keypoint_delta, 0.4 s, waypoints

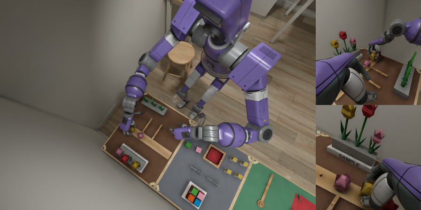R -202 946 153, 13 98 -11, -56 -2 -83, 27, tips 15 24 124, 24 66 125, 6 66 125, -10 40 64. L 70 832 153, -18 87 47, 93 0 36, 18, tips 15 -24 125, 15 -70 126, 7 -44 75, -10 -41 66. Base. Camera 998, -4 95 32, 100 4 0

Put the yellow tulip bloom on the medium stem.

R566438540465503482482499508t501508498i499496499m500495499r500500496 L500500500496500498504500501t500500500i500500500m500500500r500500500 B500500500
